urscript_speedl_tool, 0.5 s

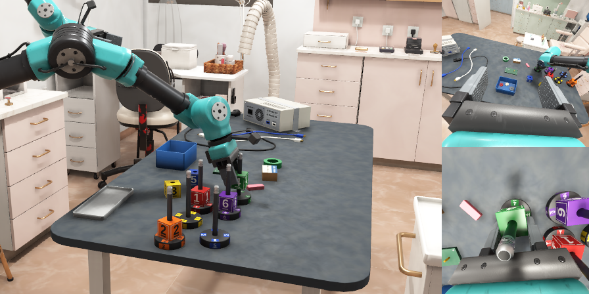R 48 497 1378, 34 94 -10, -27 -1 -96, 40. L -333 180 1697, 97 22 -14, -14 2 -99, 94. Camera 563, 1 29 96, 100 -3 0

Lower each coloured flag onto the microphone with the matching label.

speedl(in_tool([-0.015, -0.001, 0.038, 0.00, 0.00, 0.00]), a=5) # right
rq_move(174) # right
speedl(in_tool([0.000, 0.000, 0.000, 0.00, 0.00, 0.00]), a=5) # left
rq_move(0) # left
